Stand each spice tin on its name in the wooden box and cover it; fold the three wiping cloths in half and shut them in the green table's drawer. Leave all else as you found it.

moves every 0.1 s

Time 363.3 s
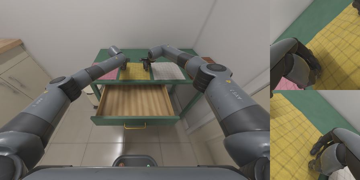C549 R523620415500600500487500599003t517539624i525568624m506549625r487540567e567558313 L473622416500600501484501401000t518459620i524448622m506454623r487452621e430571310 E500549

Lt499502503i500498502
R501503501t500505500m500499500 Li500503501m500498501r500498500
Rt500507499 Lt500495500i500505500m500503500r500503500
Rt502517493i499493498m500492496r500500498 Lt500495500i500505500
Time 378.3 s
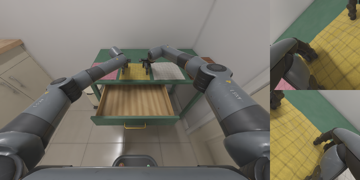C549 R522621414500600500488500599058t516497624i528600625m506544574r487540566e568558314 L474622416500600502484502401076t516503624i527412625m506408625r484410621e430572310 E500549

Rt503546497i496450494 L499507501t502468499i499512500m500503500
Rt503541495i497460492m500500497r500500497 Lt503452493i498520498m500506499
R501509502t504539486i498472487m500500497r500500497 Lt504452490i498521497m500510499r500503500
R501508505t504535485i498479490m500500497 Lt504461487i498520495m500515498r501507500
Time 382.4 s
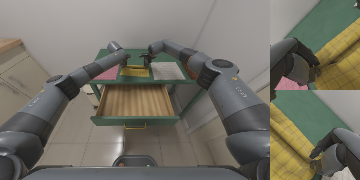C549 R522612413500600499488501599000t514540622i524550623m506545563r486543557e569554313 L474614415500600502484502401000t518456621i525441625m506440623r487446621e429569310 E500549

R500486500 L499486500
R500486500 L500486500
R500486499 L500486500
R500486499 L500487499
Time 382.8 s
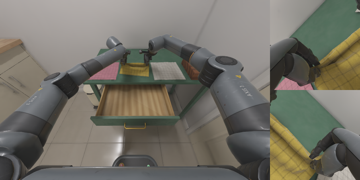C549 R522606413500600499488501599000t514541622i524550623m506545563r486543557e570551313 L474608415500600502484502401000t518456621i525441625m506440623r487447621e429566310 E500549

R500485500 L500487499
R500485500 L500486500
R500486500 L499485500
R500487500 L499486500
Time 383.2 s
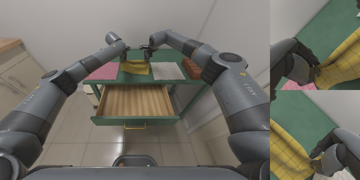C549 R522600413500600499488501599000t514541622i524550623m506545563r486543557e570548313 L474601415500600502484502401000t518456621i525441625m506440623r487447621e428564311 E500549

R500486500 L500487500
R500485500 L500486500
R500486499 L500486500
R500488499 L500488500
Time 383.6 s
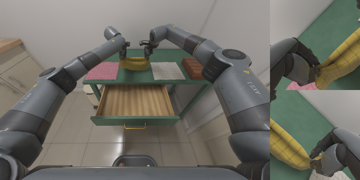C549 R522594413500600499488501599000t514541622i524550623m506545563r486543557e570546313 L474595415500600502484502401000t518456621i525441625m506440623r487447621e429561311 E500549

R500490500 L500490500
R501492501 L500492500
R500495500 L500495500
hold
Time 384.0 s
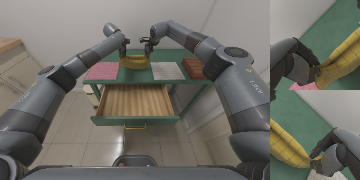C549 R522590413500600499488501599000t514541622i524550623m506545563r486543557e569544313 L474592415500600502484502401000t518456621i525441625m506440623r487447621e429560312 E500549

R500499500 L500499500
hold
hold
L500500499
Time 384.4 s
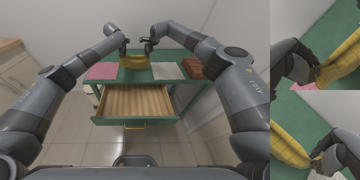C549 R522590413500600499488501599000t514541622i524550623m506545563r486543557e569544313 L474592415500600502484502401000t518456621i525441625m506440623r487447621e429560312 E500549

hold
hold
hold
L500500500
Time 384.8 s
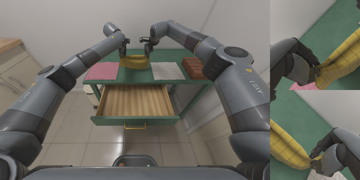C549 R522590413500600499488501599000t514541622i524550623m506545563r486543557e569544313 L474592415500600502484502401000t518456621i525441625m506440623r487447621e429560311 E500549

hold
hold
hold
hold
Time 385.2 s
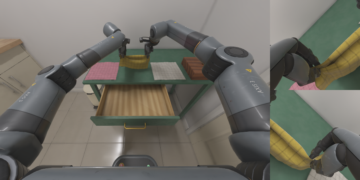C549 R522590413500600499488501599000t514541622i524550623m506545563r486543557e569544313 L474592415500600502484502401000t518456621i525441625m506440623r487447621e429560311 E500549

hold
hold
hold
hold
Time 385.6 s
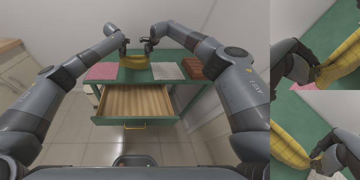C549 R522590413500600499488501599000t514541622i524550623m506545563r486543557e569544313 L474592415500600502484502401000t518456621i525441625m506440623r487447621e429560311 E500549

hold
R501500496 L500500496e495498500
R501500491 L500500492e489499497
R500500486 L499499487
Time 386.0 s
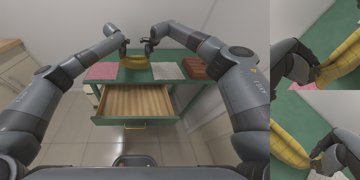C549 R522590411500600499488501599000t514541622i524550623m506545563r486543557e572543312 L474592413500600502484502401000t518456621i525441625m506440623r487447621e427559311 E500549

R500500483 L499500482
R500500480 L499500479
R500500477 L499501477
R501501475 L499500475
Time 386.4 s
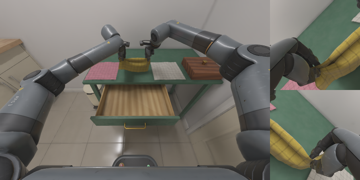C549 R522590402500600500488500599000t514541622i524550623m506545563r486543557e580541309 L474592403500600502484502401000t518456621i525441625m506440623r487447621e418562308 E500549

R501500476 L499500475
R501500476 L499500476
R501500476 L499501476
R501500476 L499500476
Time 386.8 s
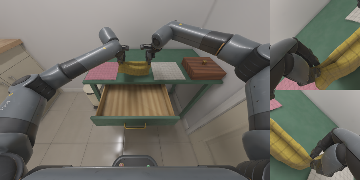C549 R523591391500600500488500599000t514541622i524550623m506545563r486543557e588539305 L474592392500600502484502401000t518456621i525441625m506440623r487447621e410564304 E500549

R500500476 L499500476
R500500476 L499500476e485498491
R501500476 L499501476500499500500e486499491
R501501476 L499501476
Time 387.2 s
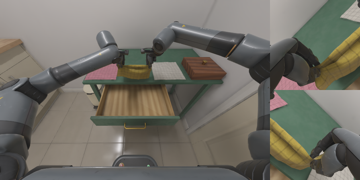C549 R523591381500600500488500599000t514541622i524550623m506545563r486543557e595537301 L474592382500600502485502401000t518456621i525441625m506440623r487447621e404565299 E500549

R501501476 L499501476
R501502478 L499501477
R501503480 L498503479
R500507482 L498506482
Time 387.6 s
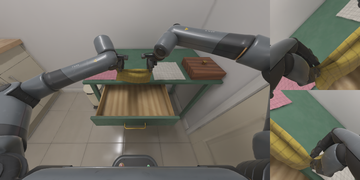C549 R523592371500600500488500599000t514541622i524550623m506545563r486543557e599535297 L474593372500600502485502401000t517456621i525441625m506440623r487447621e399566295 E500549

R501510485 L499510485
R501513489 L499513488
R501517492 L499516491
R501520495 L499519495
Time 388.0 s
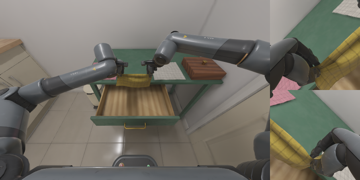C549 R523598366500600500488500599000t514541622i524550623m506545563r486543557e601536295 L474599367500600502485502401000t517456621i525441625m506440623r487447621e396569292 E500549

R501522498 L499522497
R501524499 L499524499
R500524500 L499525500
R501524500 L499525500e499507496
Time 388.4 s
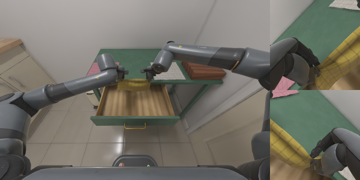C549 R523609366500600499488501599000t514541622i524550623m506545563r486543557e601540296 L474610366500600502485502401000t517456621i525441625m506440623r487447621e396573290 E500549

R501524500 L499525500
R501522500 L499523500
R501519500 L499520500
R501514500 L499515501
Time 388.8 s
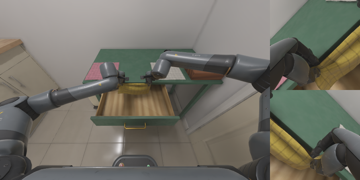C549 R523618365500600499488501599000t514541622i524550623m506545563r486543557e600544298 L474619365500600502485502401000t517456621i525441625m506440623r487447621e396577289 E500549

R501510500 L499510501
R501505500 L499505500
L499502501500500500500
R500500501
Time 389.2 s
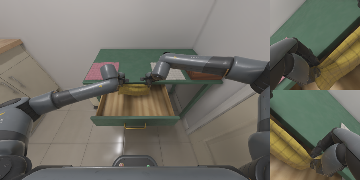C549 R523619365500600499488501599000t514541622i524550623m506545563r486543557e600545298 L474621365500600502485502401000t517456621i525441625m506440623r487447621e396578288 E500549

hold
hold
R501500501
hold
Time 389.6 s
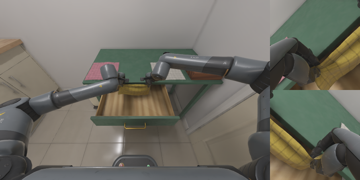C549 R523620365500600499488501599000t514541622i524550623m506545563r486543557e600545298 L474621365500600502485502401000t517456621i525441625m506440623r487447621e396578288 E500549

hold
hold
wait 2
R501501501 L499502500
R501503501 L499504500
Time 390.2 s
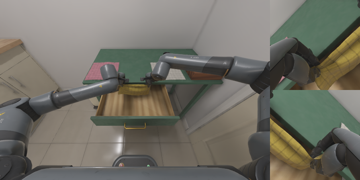C549 R523620365500600499488501599000t514541622i524550623m506545563r486543557e600545298 L474621365500600502485502401000t517456621i525441625m506440623r487447621e396578288 E500549

R500506501 L499507501
R500509502 L499509501
R500511501 L500511500
R500511500 L500511500
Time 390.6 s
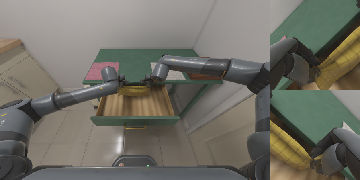C549 R523623365500600499488501599000t514541622i524550623m506545563r486543557e600547299 L474625365500600501485501401000t517456621i525441625m506440623r487447621e396580288 E500549

R500510499 L500511499
R500510497 L500511497
R500510494 L499510495
R500509493t506521491 L499509493
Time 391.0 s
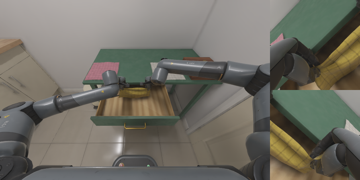C549 R523628364501600499488501599000t514541622i524550623m506545563r486543557e599549299 L474629364500600502485501401000t517456621i525441625m506440623r487447621e396582286 E500549

R501508492 L500508492
R501508492 L500508492
R500508492 L500509492
R500508492 L500508492
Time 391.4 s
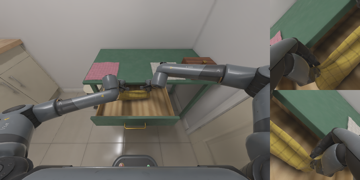C549 R523632360501600499488501599000t514541622i524550623m506545563r486543557e600550298 L474633360500600502485502401000t517456621i525441625m506440623r487447621e395584284 E500549

R500508492 L500508491
R501508491 L499508491
R501508491 L499508492
R500508491 L500508491e496501496
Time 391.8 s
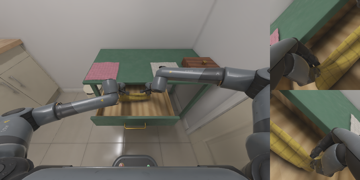C549 R523635357500600499488501599000t514541622i524550623m506545563r486543557e601551298 L474637356500600502485502401000t517456621i525441625m506440623r487447621e394586282 E500549

R500508491e500500500 L500508491
R500507491 L500507492
R500507492 L499508492
R501508491 L499508491
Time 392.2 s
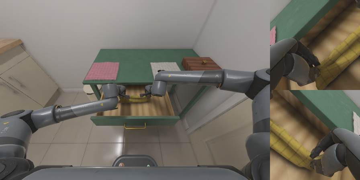C549 R523639353501600500488501599000t514541622i524550623m506545563r486543557e601552298 L474640353500600502485502401000t517456621i525441625m506440623r487447621e393587280 E500549

R501507491 L500507491
R501507491 L500507491500500499500
R500508491 L499508490
R500507491 L499508491
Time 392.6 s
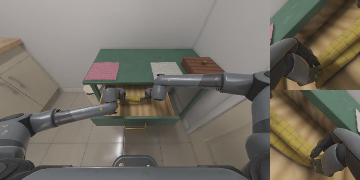C549 R523642349500600499488501599000t514541622i524550623m506545563r486543557e602554297 L474644348501600502485502401000t517456621i525441625m506440623r487447621e392588278 E500549

R500507490 L500507491
R501507491 L500507490
R501507490 L500507490
R500506491 L500506491
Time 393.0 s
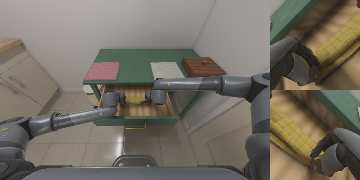C549 R523645345501600499488501599000t514541622i524550623m506545563r486543557e602555297 L474647344501600502485502401000t517456621i525441625m506440623r487447621e392590275 E500549

R500505491 L500506491
R500504492 L499504492
R501503494 L500503494
R501502496 L500502496
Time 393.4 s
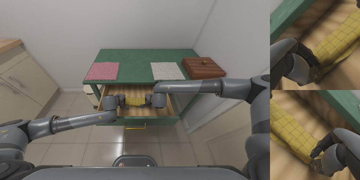C549 R523647341500600499488501599000t514541622i524550623m506545563r486543557e603556296 L474649341500600502485502401000t517456621i525441625m506440623r487447621e391591273 E500549

R500501498
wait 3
Rt505518493i498482491m500500501r500500501 Lt502486494i499515495m500504499r500499500
Rt504506498i500495497m500499505r500499504 Lt501498499i500506498m500499500r499494500
Rt503492501i501509501m500501507r500498508 Lt500512502i500495499m500494501r499489500
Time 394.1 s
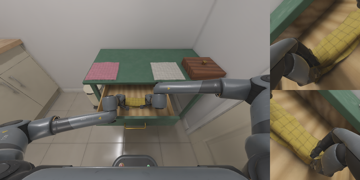C549 R523647341501600499488501599000t514540622i524550623m506545565r487542558e603557296 L475649340500600501485502401000t517457621i525442625m506440624r487445621e391591273 E500549

Rt503487502i501515502m500499509r500500507 Lt499517502i501491500m500493501r499491499
Rt504485502i502516502m500499507r500500506 Lt499518502i501489500m500494501r499491500
Rt501491501i501509501r500499503 Lt499510501i501494500
Rt500497500i500502500m500500502 Lt500503500i500499500
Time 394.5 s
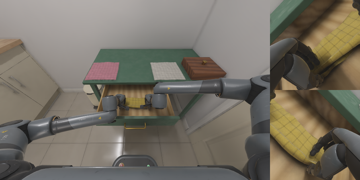C549 R523647341501600499488501599011t517527624i525566625m506543574r487541566e603557296 L474649341500600501485501401025t517474623i525432624m506433625r486434621e391591273 E500549

Rr500499501 Lr500499500
Lt500499500
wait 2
R500500498 L500500498
R500500497 L500500497
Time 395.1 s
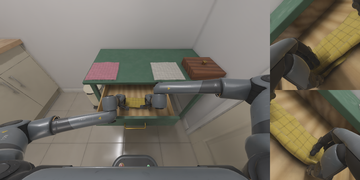C549 R523647341501600499488501599011t517527624i525565625m506544575r487540567e603557296 L474649340500600501485502401024t517474623i525433625m506433625r486433621e391591273 E500549

R500501496 L500501495
R500501494 L500501494
R500500493 L500501493
R500500492 L500500493
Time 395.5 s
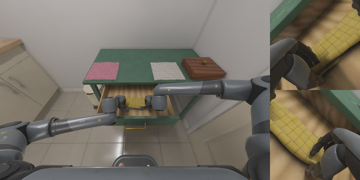C549 R523648338501600499488501599011t517527624i525565625m506544575r487540567e603557296 L475649338500600501485502401024t517474623i525433625m506433625r486433621e391592272 E500549

R500500492 L500500492
R500500492 L500500492e497498499
R500500491 L500500492
R500500491 L500499493
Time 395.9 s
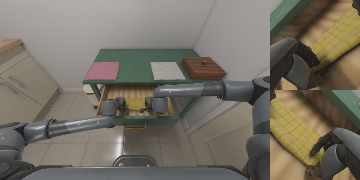C549 R523647335501600500488500599011t517527624i525565625m506544575r487540567e604557295 L475649334500600502485502401024t517474623i525433625m506433625r486433621e389591271 E500549

R500499492 L500499492
R500499493 L500498493
R500497494 L500497494
R500496495 L500496496
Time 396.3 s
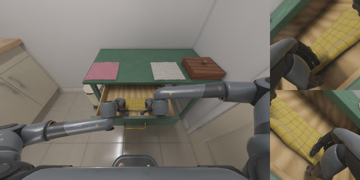C549 R523647331501600499488501599011t517527624i525565625m506544575r487540567e605557294 L475648331500600502485502401024t517474623i525433625m506433625r486433621e389591269 E500549

R500494498 L500494498
R500493499 L500493499
R500493500 L500493499
R499493500 L500494500
